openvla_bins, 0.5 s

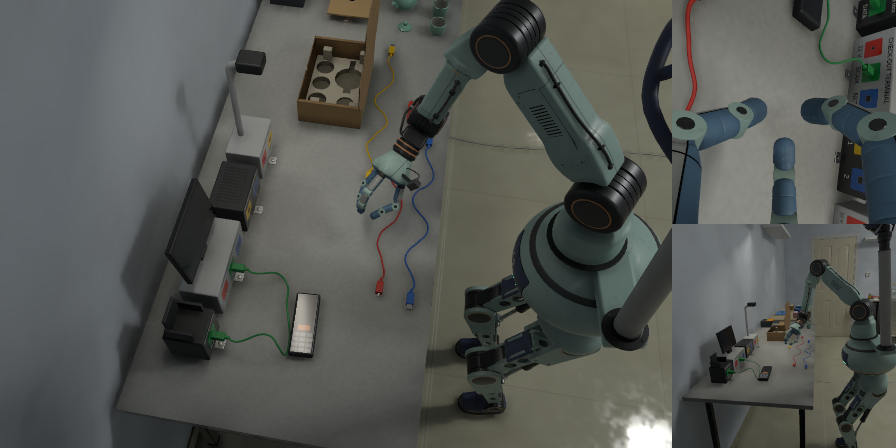R 71 -37 1470, -54 81 22, -84 -52 -15, 30, tips 0 -23 147, 19 12 147, -20 12 147. Base. Camera 1338, 1 -53 -85

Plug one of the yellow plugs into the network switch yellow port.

150 53 191 136 99 73 53 128 128 128 128 128 128 128 128 128 128 128 128
